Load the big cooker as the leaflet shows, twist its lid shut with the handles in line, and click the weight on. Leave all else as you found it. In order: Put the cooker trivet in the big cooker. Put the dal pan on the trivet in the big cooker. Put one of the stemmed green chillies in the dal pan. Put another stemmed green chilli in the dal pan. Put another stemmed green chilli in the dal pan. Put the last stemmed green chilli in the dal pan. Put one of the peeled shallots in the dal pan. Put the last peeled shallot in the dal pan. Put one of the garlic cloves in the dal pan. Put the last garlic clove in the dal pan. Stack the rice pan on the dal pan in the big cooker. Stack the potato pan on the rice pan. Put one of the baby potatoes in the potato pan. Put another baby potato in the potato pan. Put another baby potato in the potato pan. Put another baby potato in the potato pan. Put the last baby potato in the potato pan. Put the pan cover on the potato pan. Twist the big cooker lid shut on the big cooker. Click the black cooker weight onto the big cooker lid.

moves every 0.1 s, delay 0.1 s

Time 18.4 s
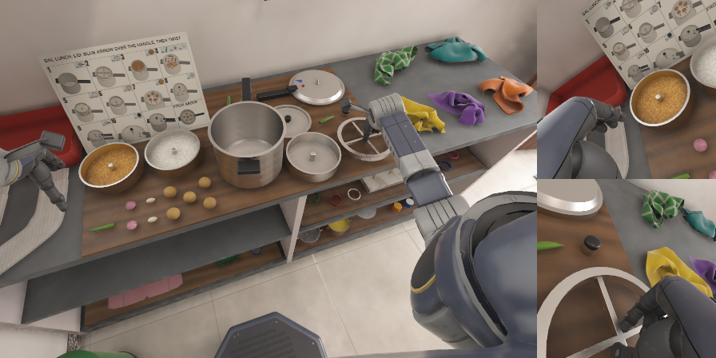C556 R582657402500600501544499590005t515532624i516559626m506544568r490540560l479540554e582609299 L391614326500600500548500413096t515512623i521394624m504394625r487393622l472396602e388603237 E483556

R500472499t502516495i502485494m500500497l500501498e507491505
R500484499i503485494m500500497r499501498l500501498
Rm500501498r499501498
Rm500501498l500501499
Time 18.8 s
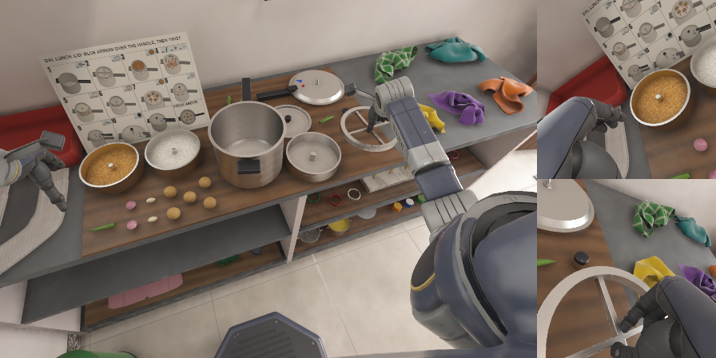C556 R582647402500600501544499590004t515533624i516559625m507544564r490541557l478541552e585607300 L391614326500600500548500413096t515512623i521394624m504394625r487393622l472396602e388603237 E483556

hold
R498497498
R492492497500498500500
R484486495500495500500
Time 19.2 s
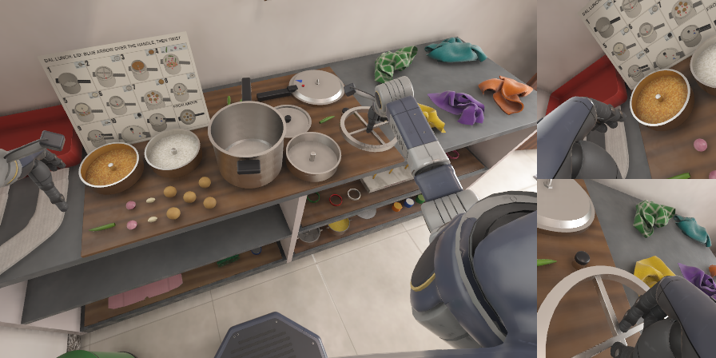C556 R581647402500600501544499590004t515533624i517559625m507545563r490542556l478542551e585607300 L391614326500600500548500413096t515512623i521394624m504394625r487393622l472396602e388603237 E483556

R476480494499492501500
R470477493499490501500t503517494r500501500
R464472492499489501500
R460469490499488501500e500492509
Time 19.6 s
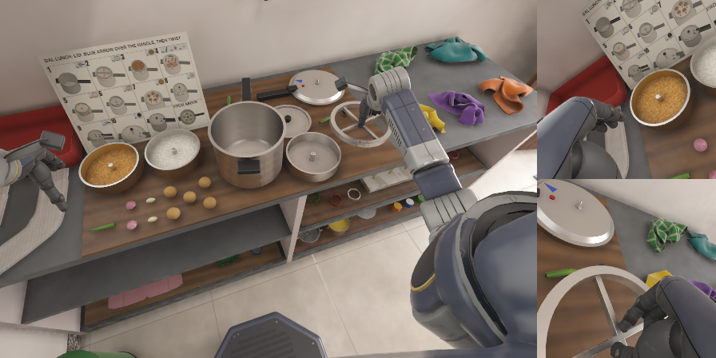C556 R570639400500600500532500595004t515533624i517559625m507545563r490542556l478542551e585606301 L391614326500600500548500413096t515512623i521394624m504394625r487393622l472396602e388603237 E483556

R458467490499487500500e499489512
R456467490499486500500e497489514
R454470490499486501500e494489516
R453473490498485501500e492489517
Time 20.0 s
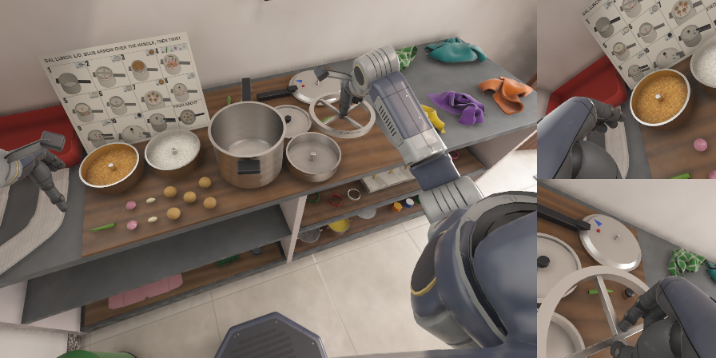C556 R552625396499600499513501599004t515533624i517559625m507545562r490543556l478542551e584603305 L391614326500600500548500413096t515512623i521394624m504394625r487393622l472396602e388603237 E483556

R452477489498485501500e489489517
R450481489499484501500e487490517
R449485489499484500500e485490517
R448490488498484500500e482491517
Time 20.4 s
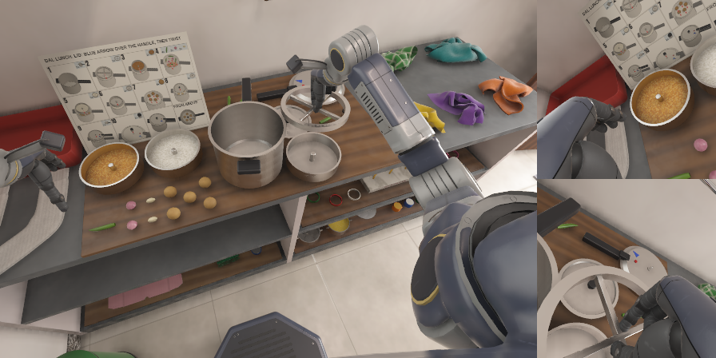C556 R530617392499600496489504599004t516533624i517559625m507545562r490543556l478542551e580599312 L391614326500600500548500413096t515512623i521394624m504394625r487393622l472396602e388603237 E483556

R447495488498483501500e480493515
R447499488498483501500e478494514
R450502489499484500500e477494513
R453504490499485500500e477495511
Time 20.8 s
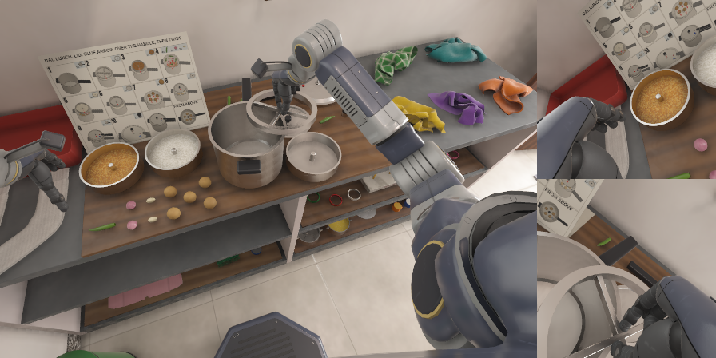C556 R507616387501600493465507593004t516533624i517559625m507545562r490543556l478542551e572596318 L391614326500600500548500413096t515512623i521394624m504394625r487393622l472396602e389603237 E483556

R458504490499487500500e479496509
R465503491499490500500e481496508
R474502493500492500500e485496506
R481501495500494501500
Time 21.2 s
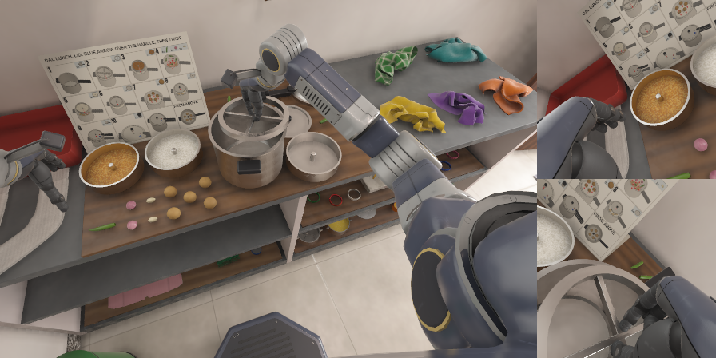C556 R490618383503600492449508585004t516533624i517559625m507545562r490543556l478542551e563594323 L391614326500600500548500413096t515512623i521394624m504394625r487393622l472396602e389603237 E483556

R490500497500496501500
hold
hold
hold
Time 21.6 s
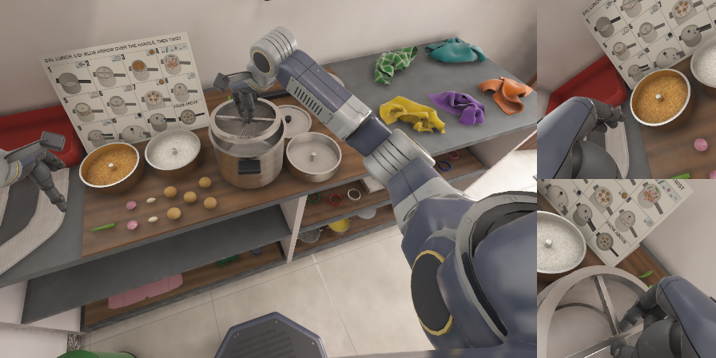C556 R486619382503600492444508583004t516533624i517559625m507545562r490543556l478542551e560593324 L391614326500600500548500413096t515512623i521394624m504394625r487393622l472396602e389603237 E483556

R501498499
hold
R502498498
hold
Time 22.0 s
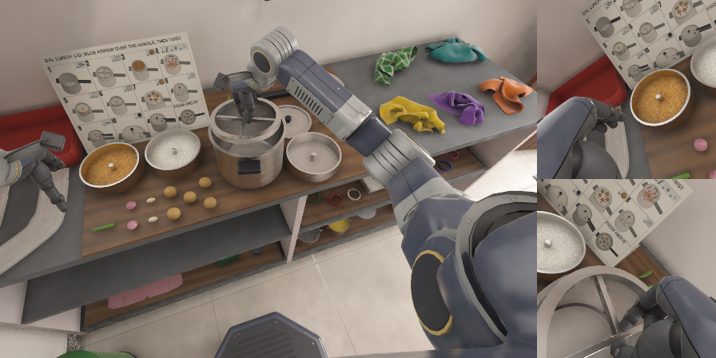C556 R486619382502600492444508583004t516533624i517559625m507545562r490543556l478542551e560593324 L391614326500600500548500413096t515512623i521394624m504394625r487393622l472396602e389603237 E483556

hold
Rt503516495
hold
R500499499
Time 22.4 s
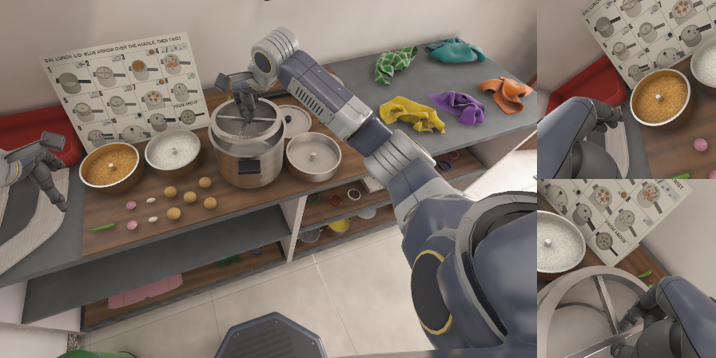C556 R486619382502600492444508583004t516533624i517559625m507545562r490543556l478542551e560594323 L391614326500600500548500413096t515512623i521394624m504394625r487393622l472396602e389603237 E483556

R501507500
R501517500
R501526500
R501530499
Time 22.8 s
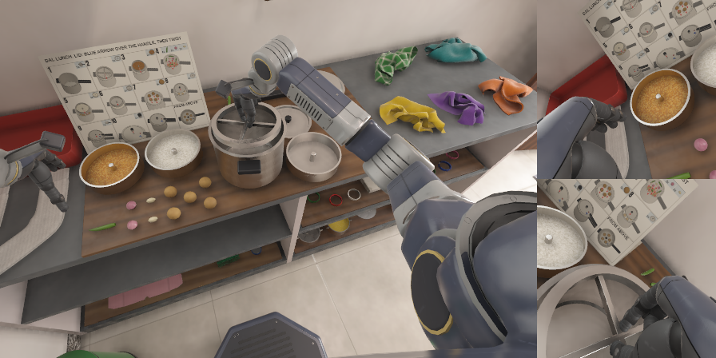C556 R486624383502600492444508583004t516533624i517559625m507545562r490543556l478542551e560595322 L391614326500600500548500413096t515512623i521394624m504394625r487393622l472396602e389603237 E483556

R501532499
R500533499500500500500
R501533499e499510493
R501532499e499509493
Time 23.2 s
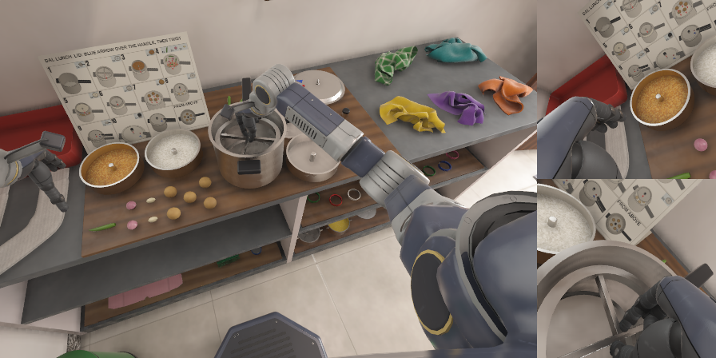C556 R486639383503600491444509583004t516533624i517559625m507545562r490543556l478542551e560602318 L391614326500600500548500413096t515512623i521394624m504394625r487393622l472396602e389603237 E483556

R501532499e498509493
R500532498
R501529499
R501525499
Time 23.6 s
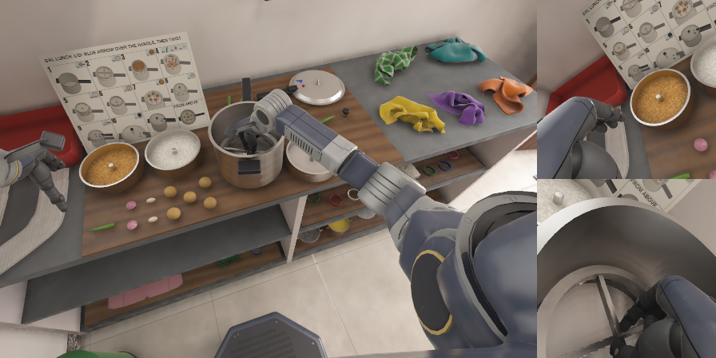C556 R486654383503600491444509583004t516533624i517559625m507545562r490543556l478542551e559606315 L391614326500600500548500413096t515512623i521394624m504394625r487393622l472396602e389603237 E483556

R501518499
R501512499
R501509499
R500508499t502512496i501488496
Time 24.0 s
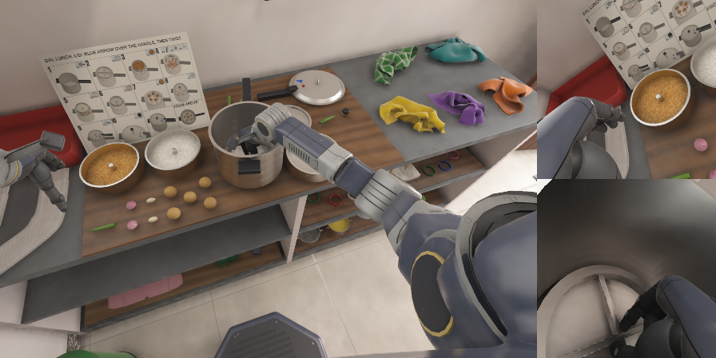C556 R486662383503600492444509583004t516533624i517559625m507545562r490543556l478542551e558609313 L391614326500600500548500413096t515512623i521394624m504394625r487393622l472396602e389603237 E483556

R500504499t501504499i500496499
Rt500500499i500501500
Rt500499499i500503500
Rt500498499i500504500
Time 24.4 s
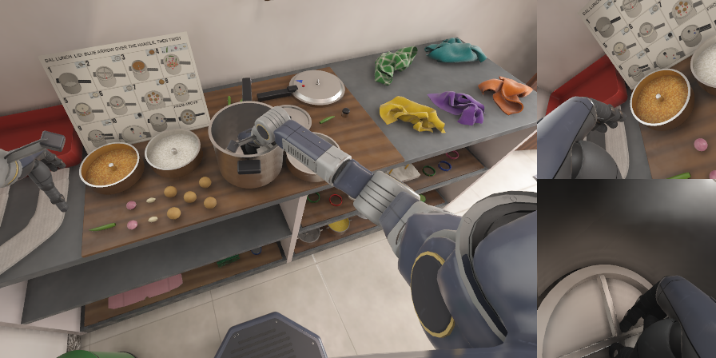C556 R486664383502600492444508583007t516531624i516560625m507545562r490543556l478542551e558609312 L391614326500600500548500413096t515512623i521394624m504394625r487393622l472396602e389603237 E483556

Rt500497500i500505500
Rt499494500i499507500m500499505r500499502l501498502
Rt499496501m500499506r500498506l500499503
Ri499505501m500500506r500499505l501498506
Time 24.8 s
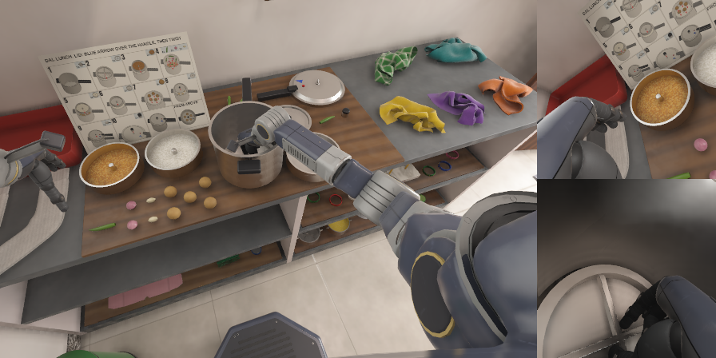C556 R486664383503600492444508583013t516527624i516565625m507544565r490542557l478541552e557609312 L391614326500600500548500413096t515512623i521394624m504394625r487393622l472396602e389603237 E483556

Ri499504501m500501504r500499503l500499503
Rm500501504r500500502l501498503
Rm500500502r500500502l500499503
Ri499502500m500500502r500500502
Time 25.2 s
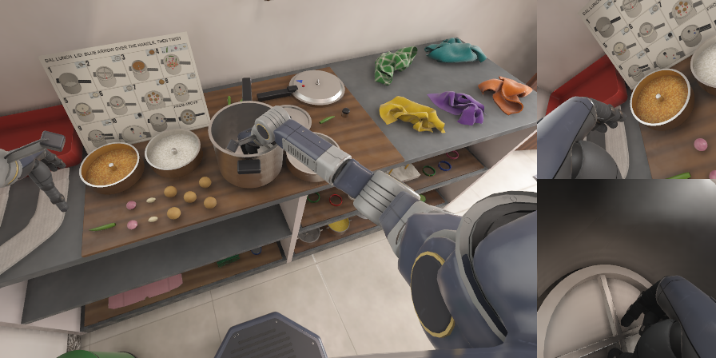C556 R486664383502600492444508583017t515525625i515568626m507545571r490541562l479539557e557609312 L391614326500600500548500413096t515512623i521394624m504394625r487393622l472396602e389603237 E483556

Rm499500502r500500502
Rr500500502
R501499499r500500502l501500501
R501490499m500499501
R501478499
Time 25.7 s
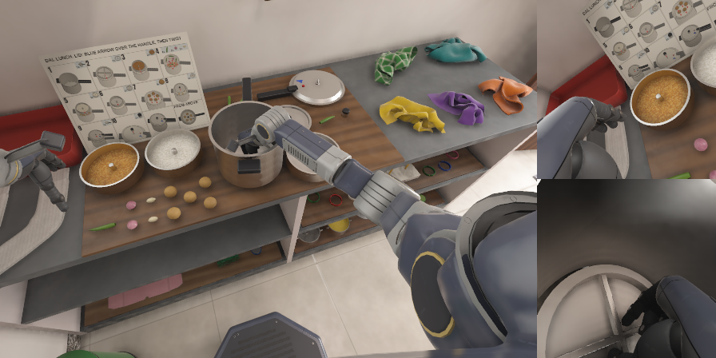C556 R486663383503600492444508583017t515525625i515570626m506545573r490541565l479539559e558609312 L391614326500600500548500413096t515512623i521394624m504394625r487393622l472396602e389603237 E483556

R503465499500501500500i500499500m500499501e506490508
R506457497500502500500e509488509
R513452495500503500500i500498500e513490506
R519451492500505500500i500499500e515492503
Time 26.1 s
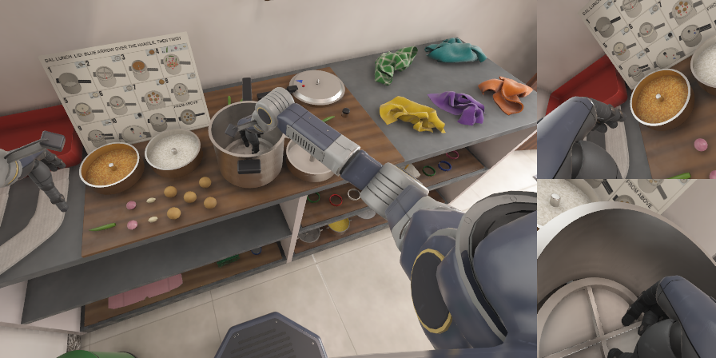C556 R488648382502600492446508584016t515525625i515569626m506543574r490541566l479539560e561606314 L391614326500600500548500413096t515512623i521394624m504394625r487393622l472396602e389603237 E483556

R524451491501507500500e516492502
R527453490501507500500e516492501
R531456488501508500500e517493500
R535460486501510500500e519494497
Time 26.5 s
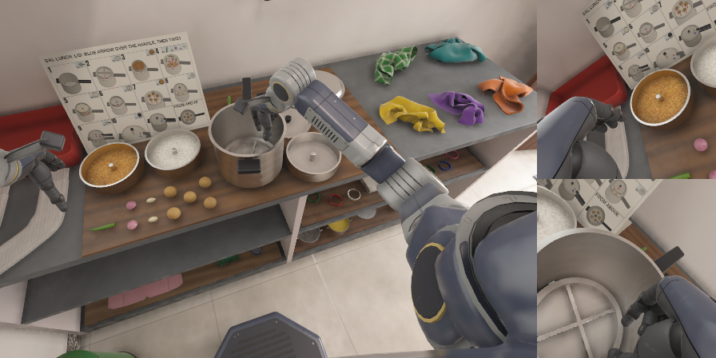C556 R498627378501600494455506589016t515525625i515569626m506543574r490541566l479539560e568603315 L391614326500600500548500413096t515512623i521394624m504394625r487393622l472396602e389603237 E483556

R540466485501511500500
R545472484501512500500
R548479482501513500500
R549484481501514500500
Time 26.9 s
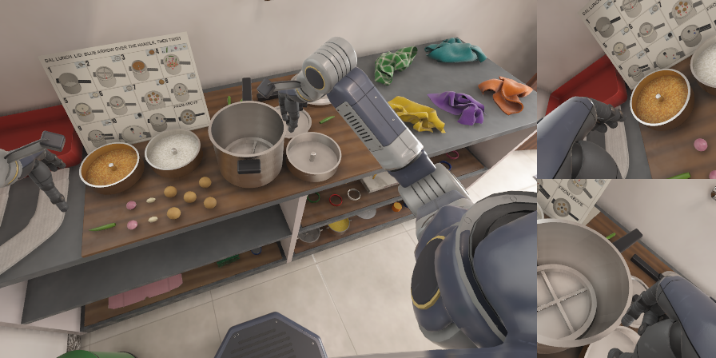C556 R516613372500600496470504595016t515525625i515569626m506543574r490541566l479539560e577602311 L391614326500600500548500413096t515512623i521394624m504394625r487393622l472396602e389603237 E483556

R551489481501515500500e521507478
R551493481501515499500e521507475
R548495482501514499500e517508475
R543496483501512499500e513508476
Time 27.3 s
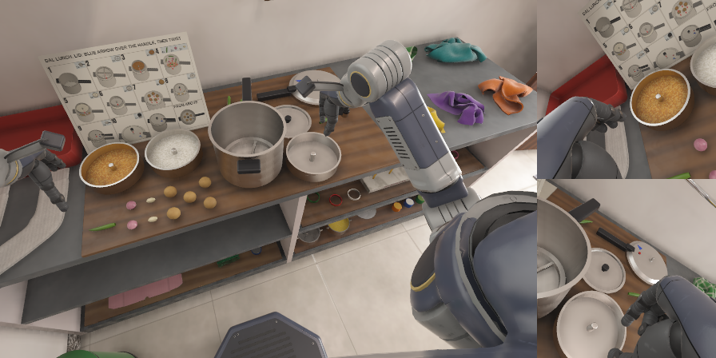C556 R537609364500600499492501600016t515525625i515569626m506543574r490541566l479539560e586606301 L391614326500600500548500413096t515512623i521394624m504394625r487393622l472396602e388603237 E483556

R534498486501509499500e509507481
R525498490501507499500e506504487
R513499495500504500500
R504499498
